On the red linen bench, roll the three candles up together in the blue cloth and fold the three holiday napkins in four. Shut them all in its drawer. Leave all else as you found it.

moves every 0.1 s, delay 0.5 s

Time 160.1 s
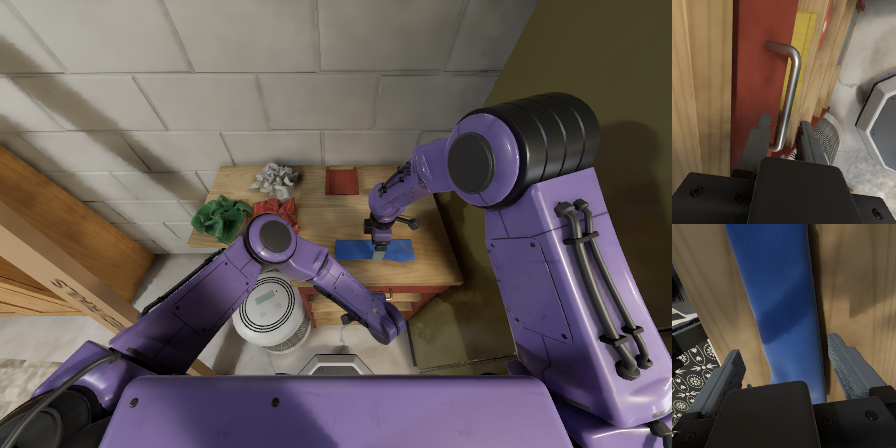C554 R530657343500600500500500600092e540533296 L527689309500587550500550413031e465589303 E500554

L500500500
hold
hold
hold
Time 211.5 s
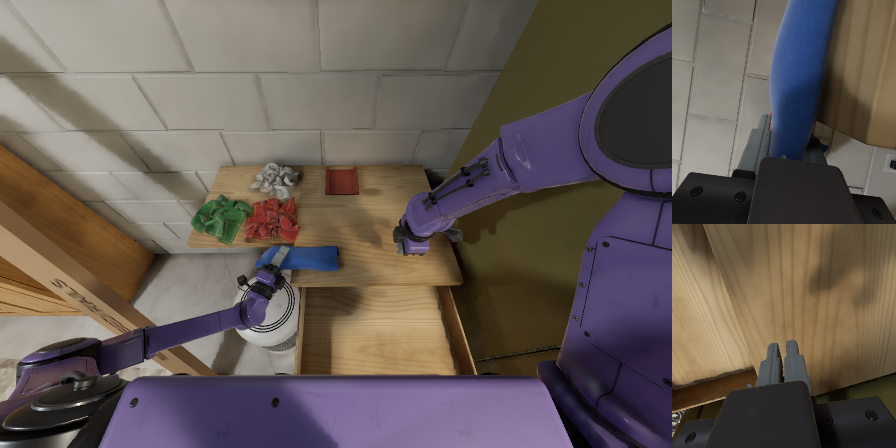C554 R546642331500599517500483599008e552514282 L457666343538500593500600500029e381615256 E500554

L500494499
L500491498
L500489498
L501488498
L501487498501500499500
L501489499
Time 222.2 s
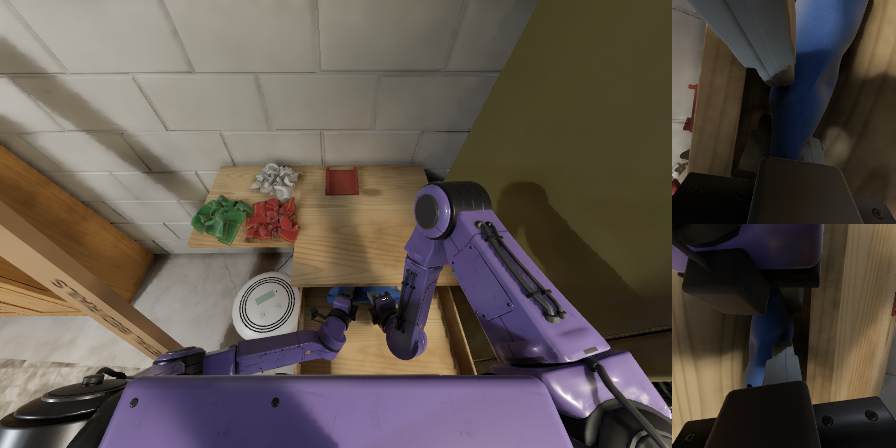C554 R527682313477566572480425563000e545571309 L514691321538542582500589454029e417640256 E500554

hold
hold
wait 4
L500500499
L500501499
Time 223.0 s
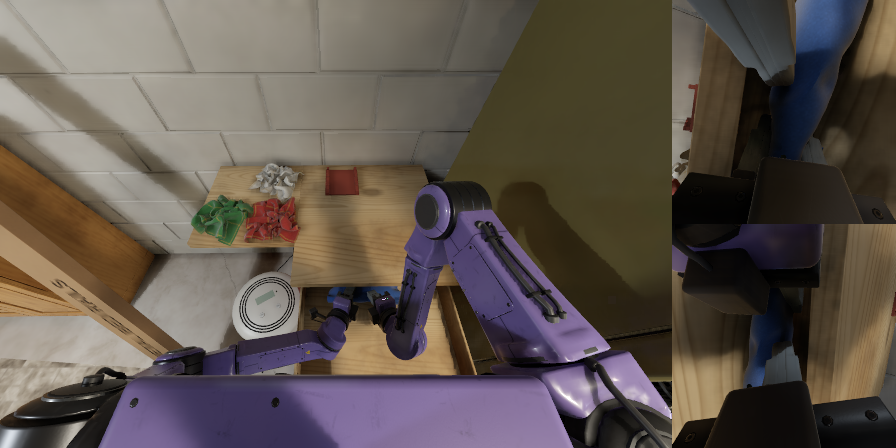C554 R527682313477566572480425563000e545571309 L514691321538542582500589454029e417640256 E500554

L500503499
L500504499
L500505500
L500505500
L500505500
L500504499
L500504499
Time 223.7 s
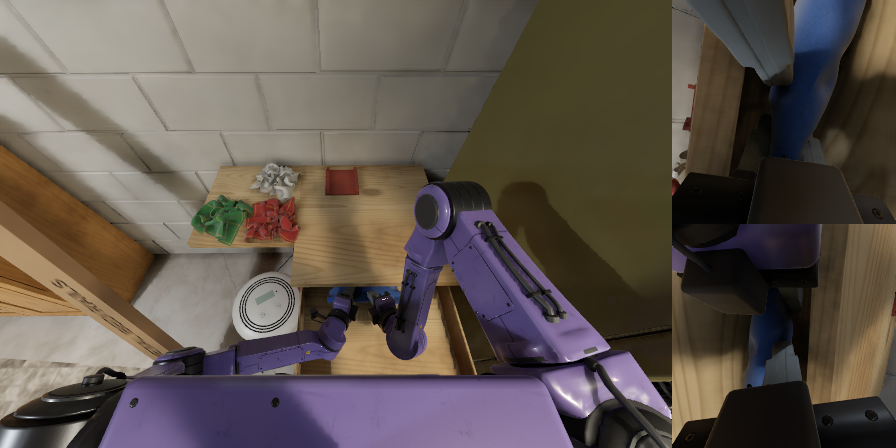C554 R527682313477566572480425563000e545571309 L514692321538542582500589454029e417640256 E500554

hold
hold
hold
hold
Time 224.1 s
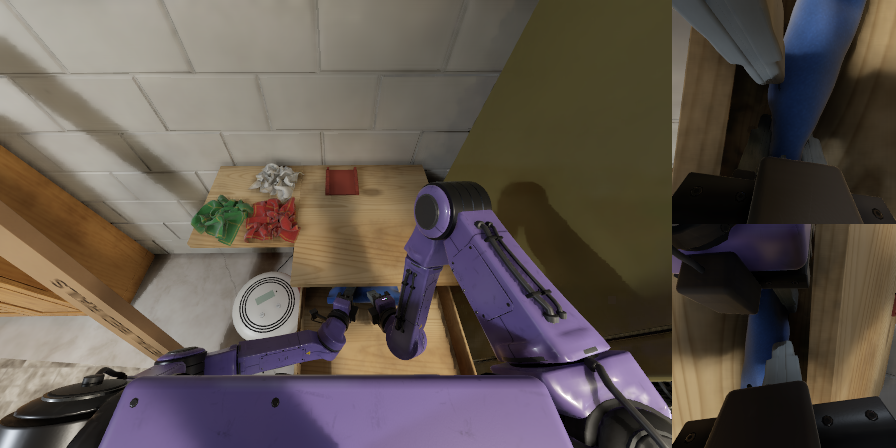C554 R527682313477566572480425563000e545571309 L514693321538542582500589454029e418640256 E500554

hold
hold
hold
R500501501501500500500e506504501 L500499500
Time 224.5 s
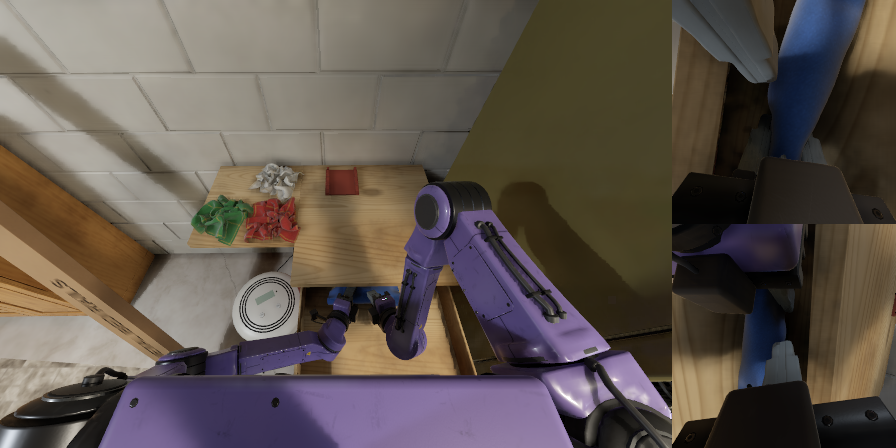C554 R527682313477566572480425563000e545571309 L514694320538542582500589454029e418640255 E500554

R500503502502500500500e507507502 L500498500501499499508
R500505504503500501500e505510501 L500497501
R500505506504500501500e501511500 L501497501500500500511
R500505506 L501497500500500500500
R500505504503500501500 L500499500
R500503503
L500499500
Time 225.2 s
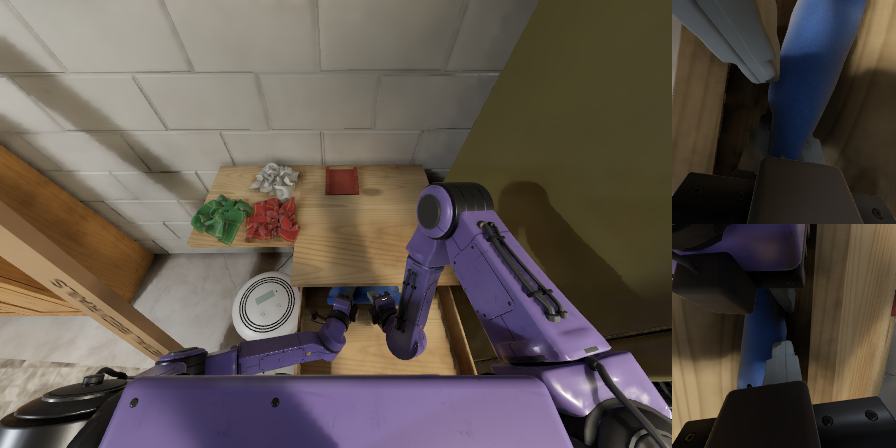C554 R527682313477565573480424562000e546571309 L514694320538542583500589455029e418640255 E500554

hold
hold
hold
hold
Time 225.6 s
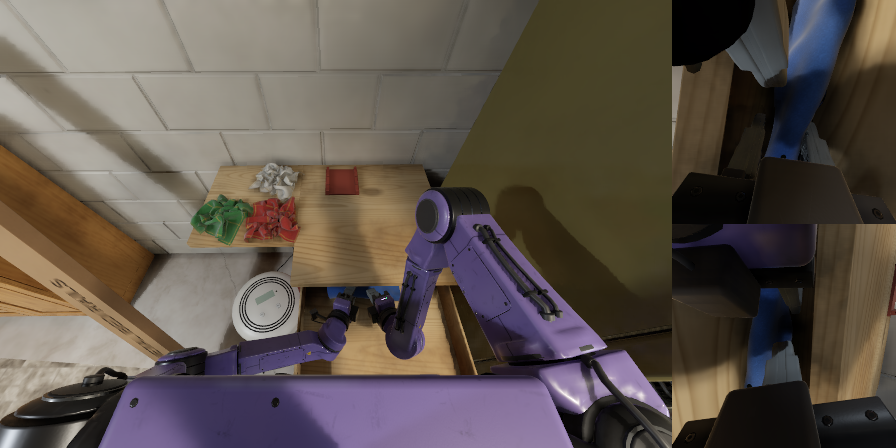C554 R527684315476561575481421558000e547575309 L514693321538542583501589455040e418640255 E500554

hold
R500501501
R500502502
R500502503
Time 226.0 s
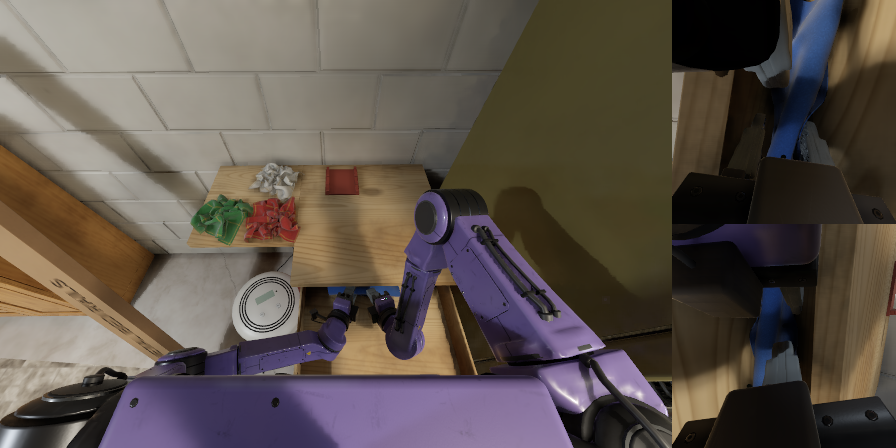C554 R527684315476561575481421558000e546575309 L514693321538542583501589455040e418640255 E500554

R500503504
R500503505
R500504506
R500504506
R499504506
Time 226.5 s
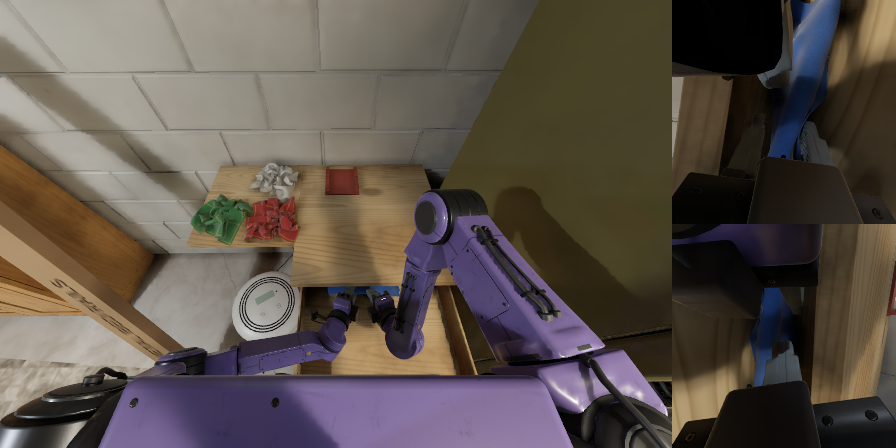C554 R527685316476561575481421558000e547575309 L514693321538542583501589455040e418640255 E500554

R499504505
R499504505
R500504504
R500504504
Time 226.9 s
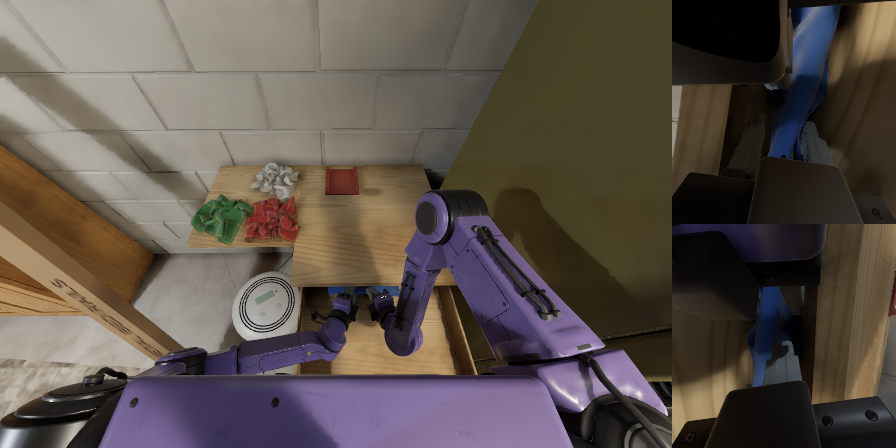C554 R527686317476561575481421558000e547576309 L514693321538542583501589455040e418640255 E500554

R500504504
R500505504
R500505504
R500505503
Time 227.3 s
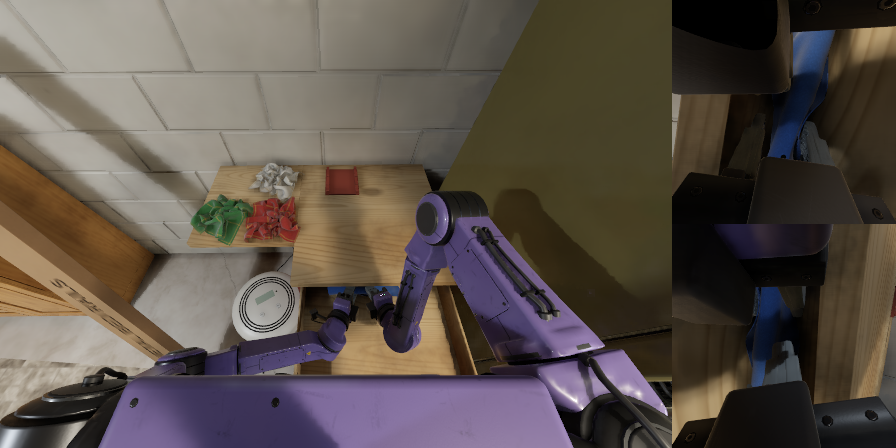C554 R527687319476561575481421558000e547576310 L514693321538542583501589455040e418640255 E500554

R500505503
R500505503
R500505502
R500506502
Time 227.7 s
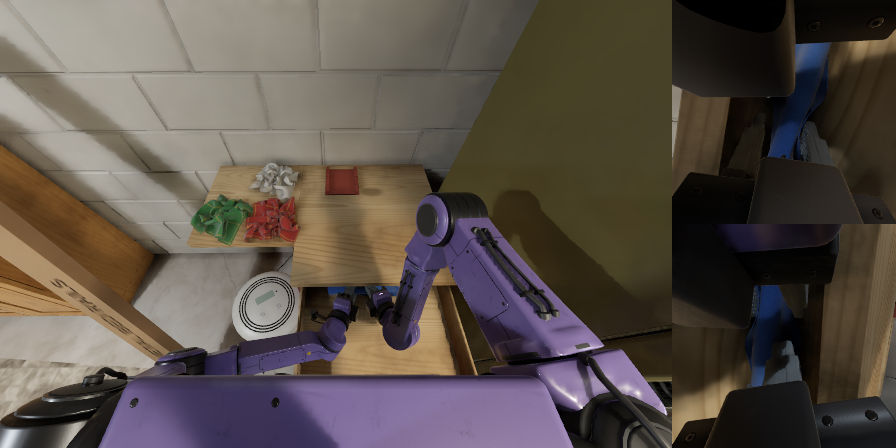C554 R527689320476561575481421558000e548577310 L514693321538542583501589455040e418640255 E500554

R501507501
R500500500 L500500500
hold
hold
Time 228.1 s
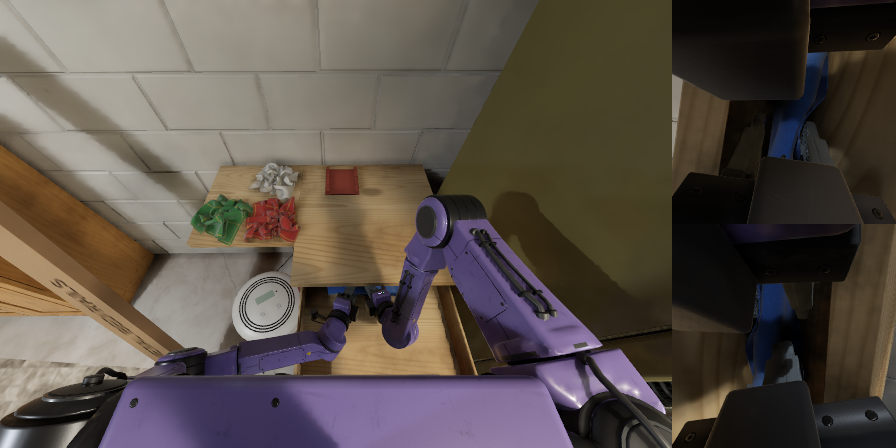C554 R527691322476561575481421558000e548579309 L514693321537542583501589455041e418640255 E500554

hold
hold
hold
hold
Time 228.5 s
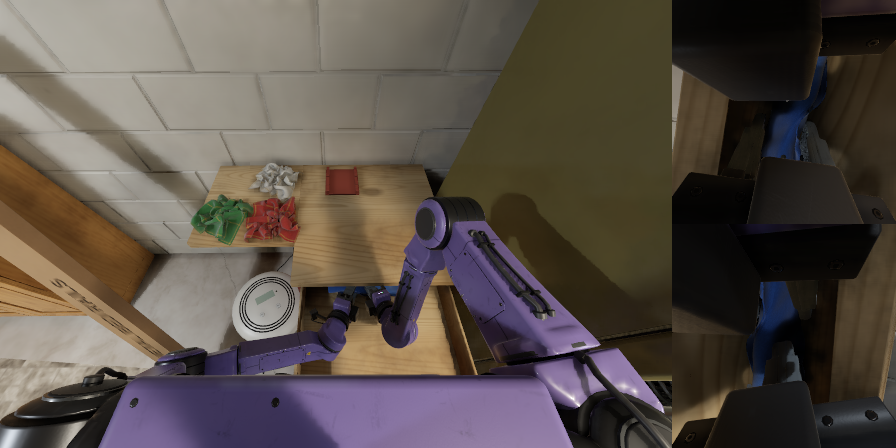C554 R527691322476561575481421558000e548579309 L514693321538542583501589455040e418640255 E500554

R501500500 L499500497
L498500493
L497500488
L496500485
L495500484
L494499483500500501500
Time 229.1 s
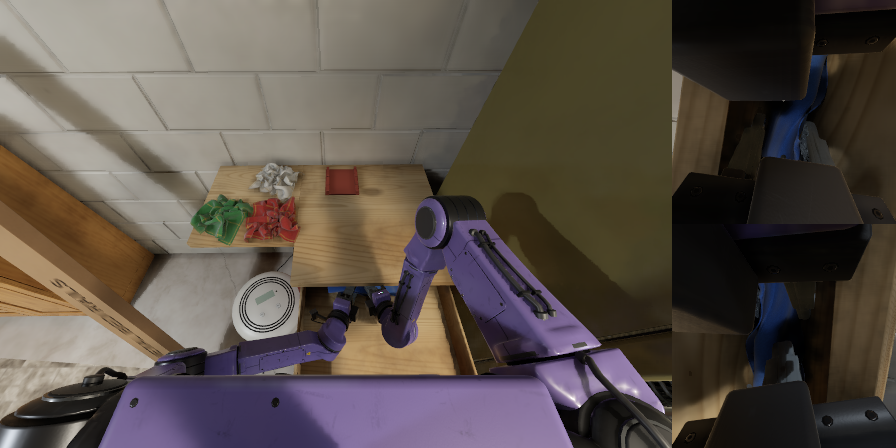C554 R527691322476561575481421558000e548579309 L514693320538542583501589455040e418640255 E500554

L494499484
L493499485
L493498488
L491498489
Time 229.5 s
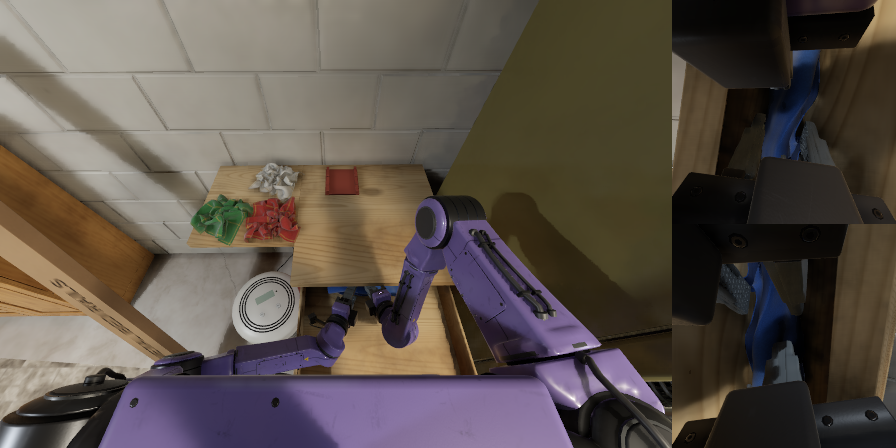C554 R527691322476561575481421558000e548579309 L513693316538542583501589455040e416640253 E500554

L490496491
L489494492
L488493493
L485493493
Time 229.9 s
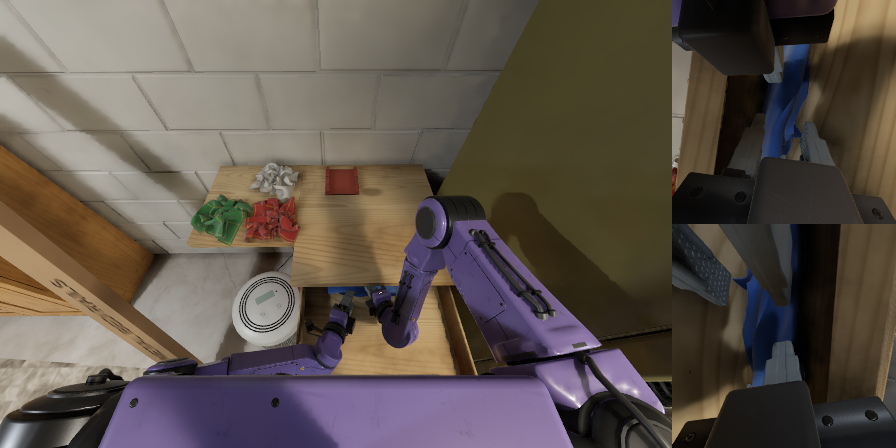C554 R527691322476561575481421558000e548579309 L511692311537542583500589455040e413640250 E500554

L482493492
L480494491
R496498498500499499500 L479496490
R496498498500500499500 L496499498500500499500 B500500500
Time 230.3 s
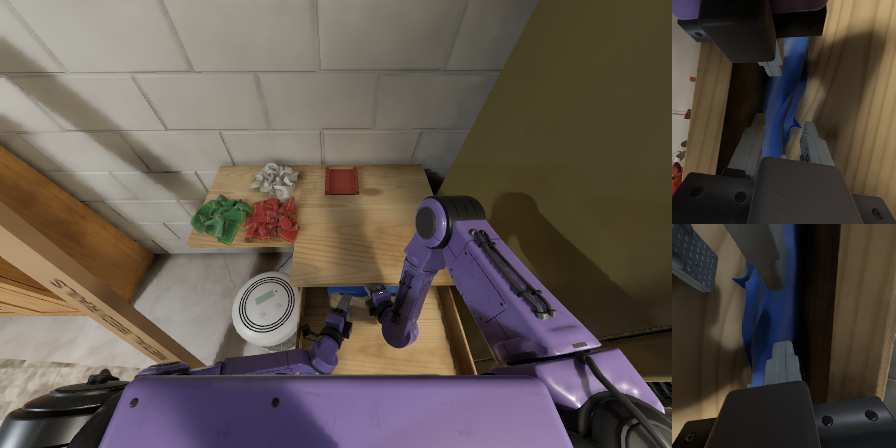C554 R527691322476561575481421558000e547579309 L508691308538542583501589455040e410639248 E500554

L496499497
hold
hold
hold
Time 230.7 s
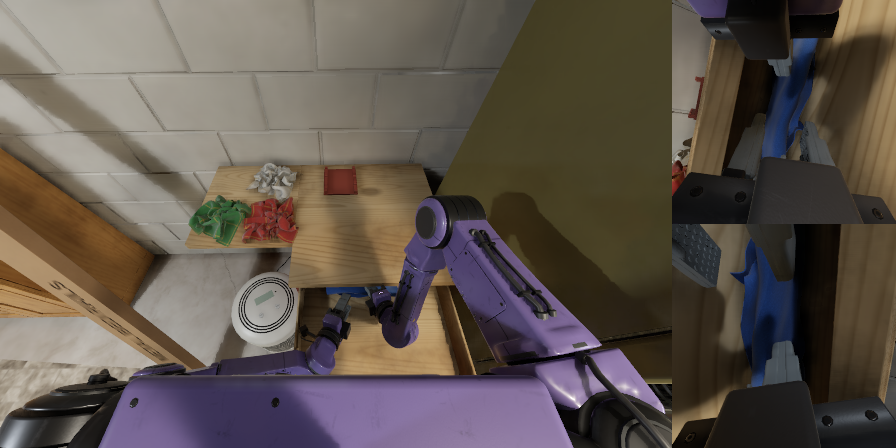C554 R526691321476561575482421559000e546579308 L507689307539539583505590456040e407638247 E500554

hold
L497500498
R499499499 L498501499
hold
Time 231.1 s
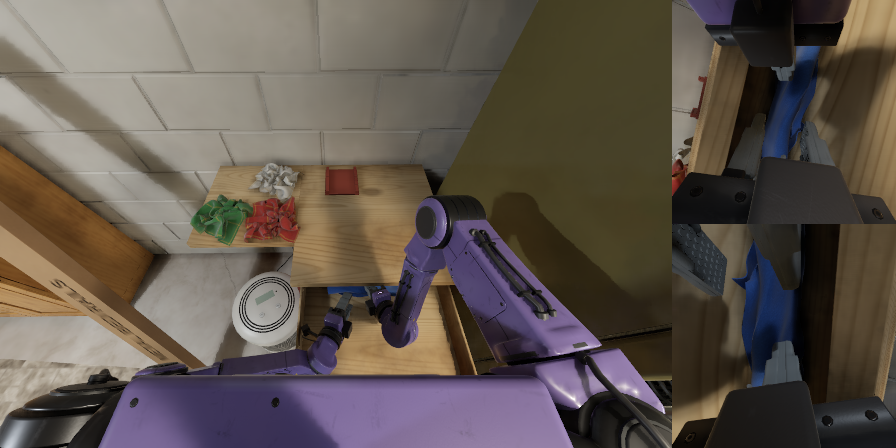C554 R527691322476562575481421559000e548579309 L509689309540538584506590456040e410639248 E500554

L499501500
L500501500
R500495494 L503496497500500502500
R501487483 L509487493499501505500
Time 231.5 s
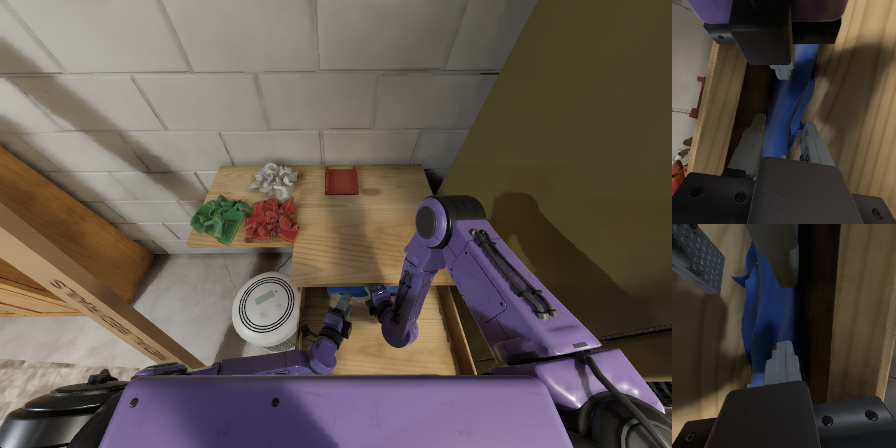C554 R527691322476562575481421559000e548579309 L509689308540539583506589456040e409639248 E500554

R502479475499500500510 L511477489499501506500
R503475473497500499507 L508472488
R504473477493502498504e505471501 L503469489500500503503e499500496
R504472480490503497500e513463501 L499468491e494498494
R505473484488505497505 L498468493
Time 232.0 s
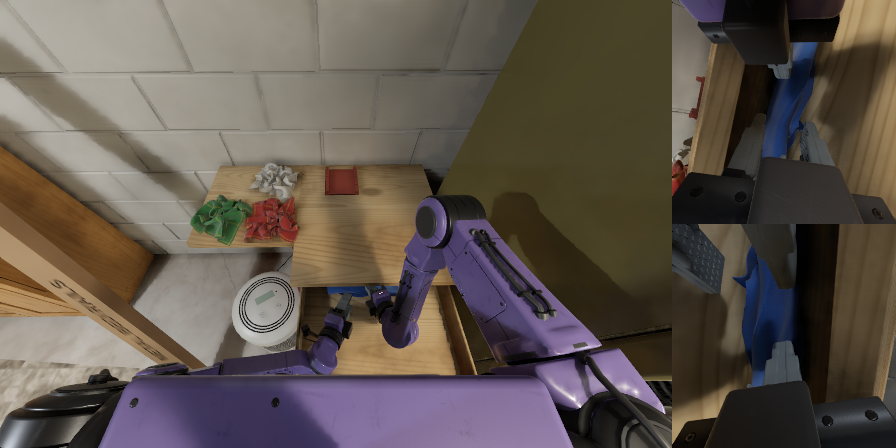C554 R527690320476562575481421559000e547578309 L510688308539540583504589456040e411639248 E500554

R505474487487505497500 L498468494
R505474492488505497503 L496468497
R506474498490504498500 L494468500501500499500
R507475503492504498503 L488469504502500499500
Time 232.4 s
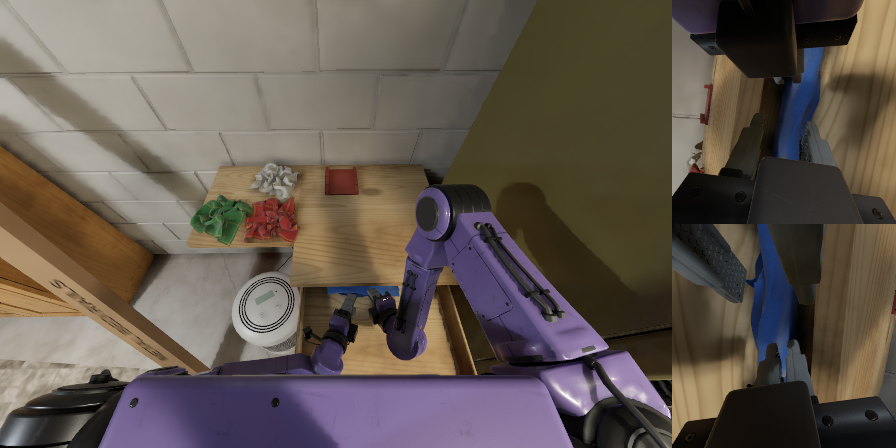C554 R528681312479567571481426564010e548569310 L512678304537542583499589455043e410639247 E500554

R508476508493504499500 L482470508503500500500
R508476511494504499503e528463487 L475470512504500500500
R508476514494503499500 L470470515505500500500
R508477516495503499503 L466470517506500500503
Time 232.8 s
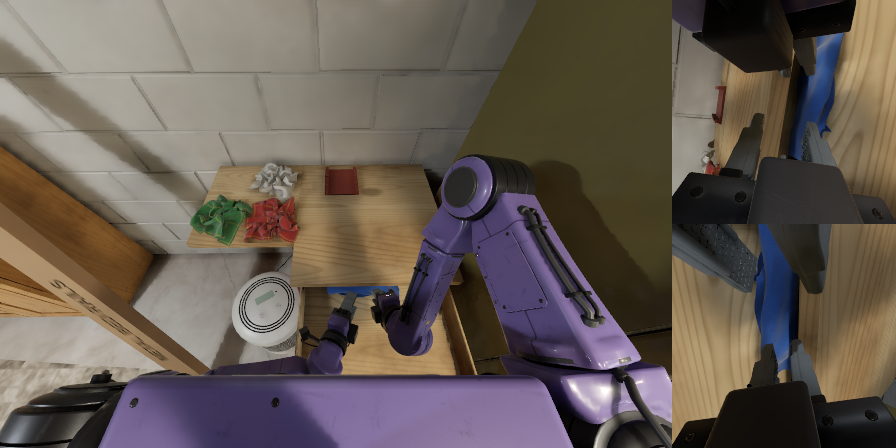C554 R530672308485577562482436575018e554555309 L511667303537542583499589455043e407638245 E500554

R508479518495503499500 L464471518506499500500
R507481518496504500503 L463472519506499500500
R506484518 L464475519505500500500
R505487517499503500500 L465476520504500500500
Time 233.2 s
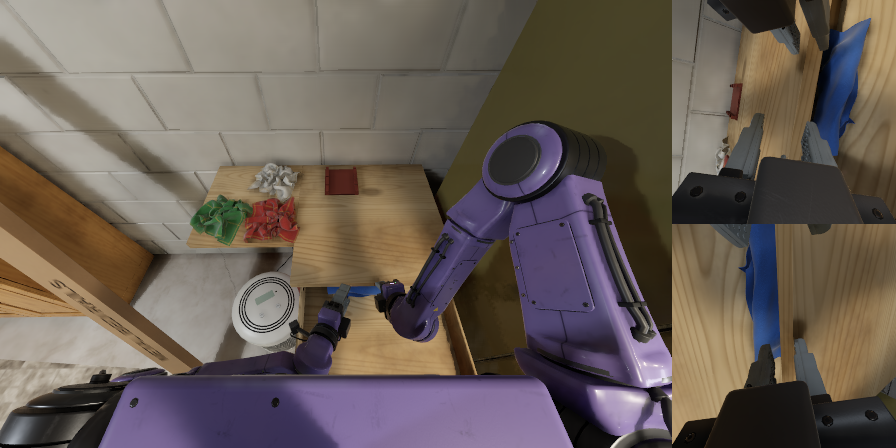C554 R533664312489582557485442580024e563542304 L503657306538539584499591458043e399634246 E500554

R504489517499503499500 L466477521504500500500
R503491517500503499504 L466478523
R503492518 L464479525503500500500
R503493519500502500503e504494494 L463480527503500500500
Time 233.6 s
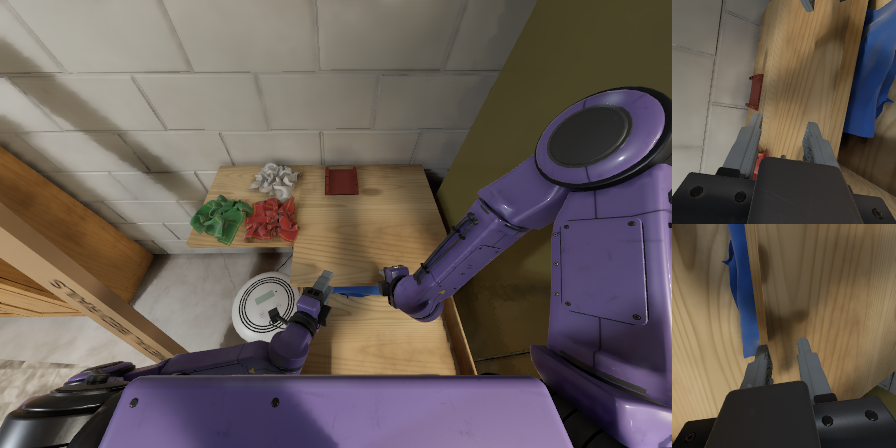C554 R535658317491584553487446583030e568534300 L492648311537534586500593464046e391627248 E500554

R503493519500502500500e504494495 L462479529503500500500
R503493519500502500500 L462480531503500500500
R503493519500502500500 L462481532503500500500
R502494519500502500504 L463482531
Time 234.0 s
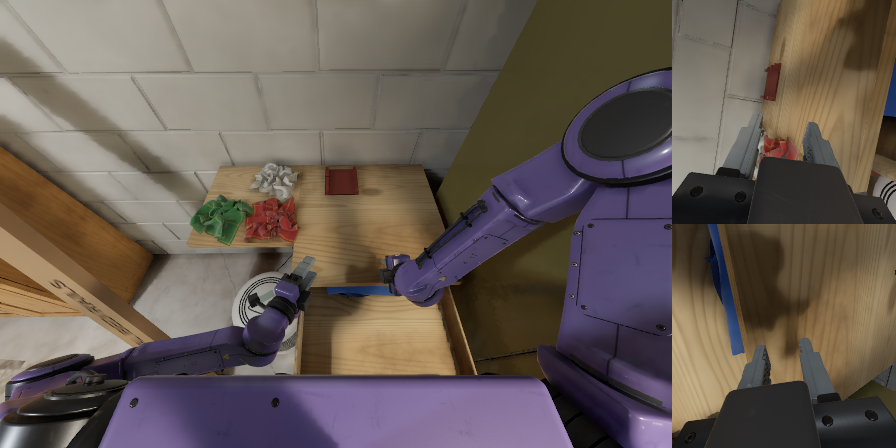C554 R536654322493585553489447584034e569529296 L481641319538531587500594467046e380616250 E500554

R502495518500502500500 L465483530502499500500
R502496516 L468484527502500500500
R502496515500501500500 L471487525
R502496512500501500505 L475489521502500500500
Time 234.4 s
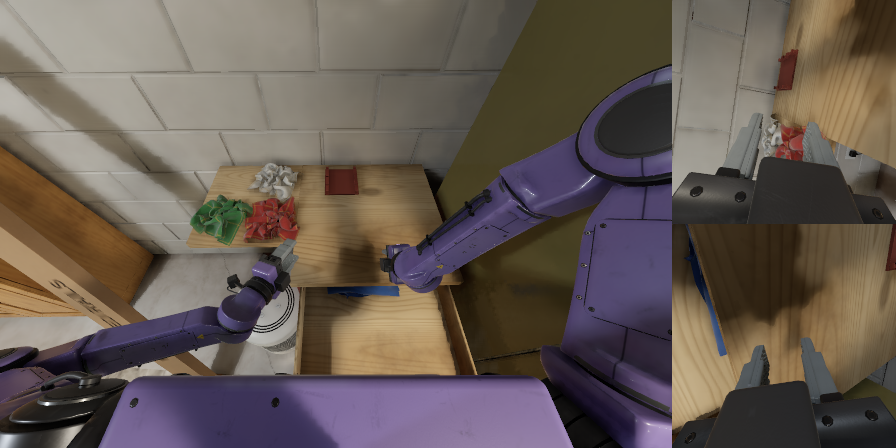C554 R538651330495585553492447584037e570526294 L466633330538527589500596471046e370598250 E500554

R502497510 L480490517
R501498507500501500500 L486493512
L492496507
hold
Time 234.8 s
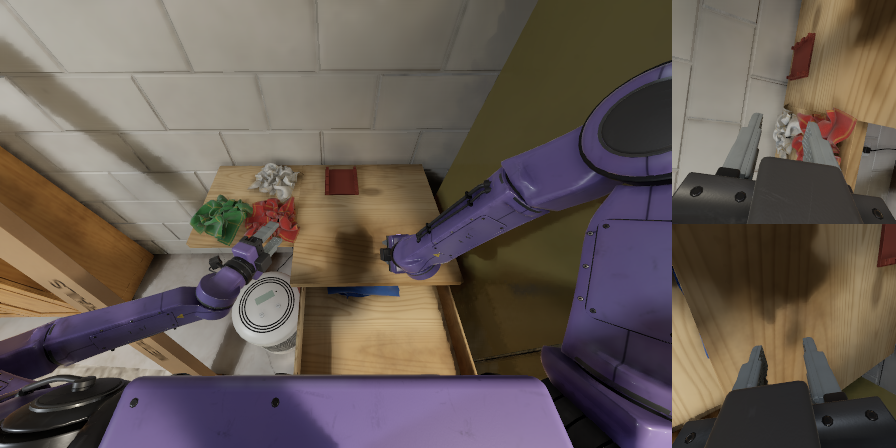C554 R538650335496585553493447584041e569525293 L456628339538525589500596473046e367590249 E500554

hold
hold
hold
L502498500501501501500
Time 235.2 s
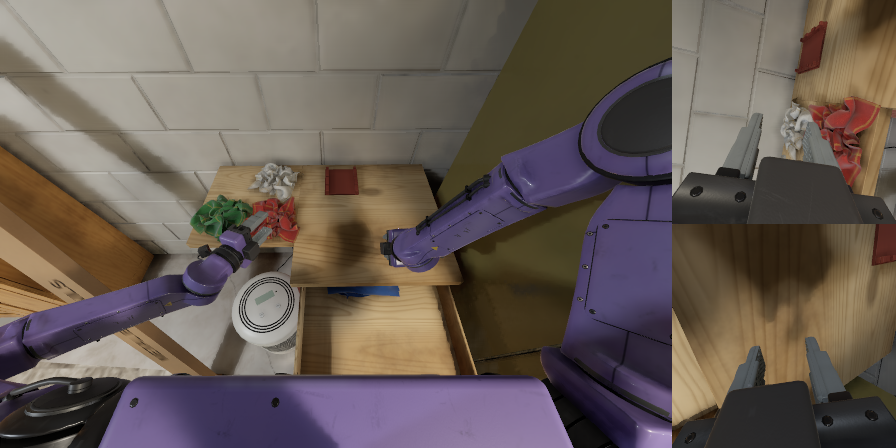C554 R539649338496585553494447585046e568525293 L449625345538524589500597474046e366583248 E500554

L505494500502502501500
L511488500504505501500
L518482500506509501500
L525475500509513502500
L530469498511517503500
L536464494514520504500e501498508
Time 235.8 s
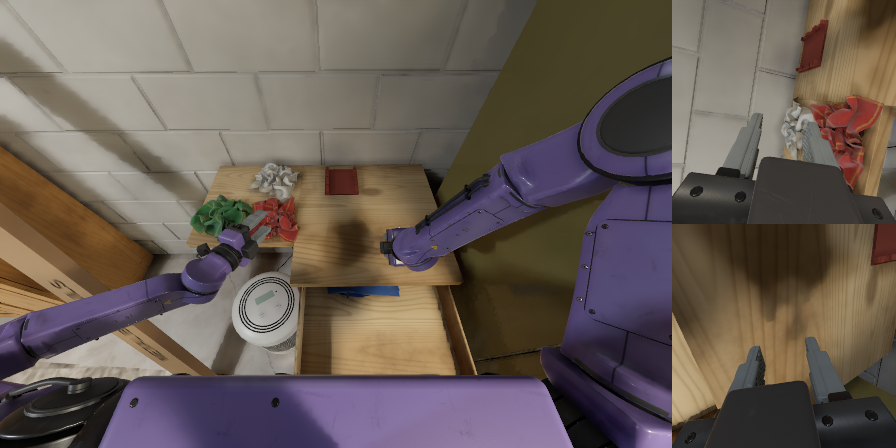C554 R539649338496585553494447584046e568525293 L449625345538524589499597475046e366583248 E500554

L540461490516523507500e501497509
L543460485517526509500e501495511
L544462479519528513500
L544465474520530517500
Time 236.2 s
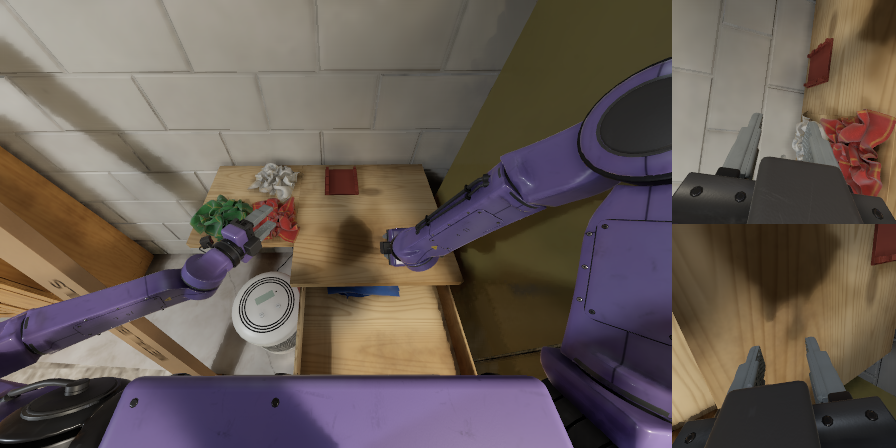C554 R539649338496585553494447584046e568525293 L455619345547518586496598482046e366584248 E500554

L542472470522530522500
L538479469524530527500
L533490470527528533500
L527502474532527538500
